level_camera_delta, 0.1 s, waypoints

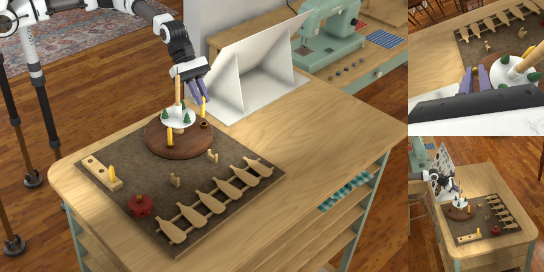R 12 817 1148, 41 66 -63, -83 -1 -55, 13. Base. Camera 947, 1 64 77, 100 -2 0

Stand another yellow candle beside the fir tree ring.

R503510488500501500487
